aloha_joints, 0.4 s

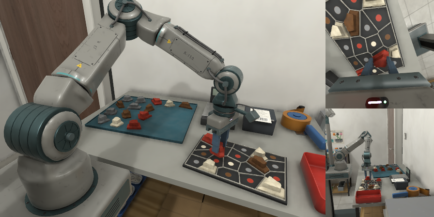R joints -1 54 -69 112 59 60 19, 371 -347 70, 0 0 -100, -90 43 0, 37. Torso joints 525. Base. Camera -179 -363 455, 84 33 -43, 36 -93 -1
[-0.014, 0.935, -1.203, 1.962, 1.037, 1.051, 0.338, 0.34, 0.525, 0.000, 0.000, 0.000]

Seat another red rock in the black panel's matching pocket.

[0.005, 0.950, -1.169, 1.970, 1.066, 1.025, 0.317, 0.25, 0.525, 0.000, 0.000, 0.000]
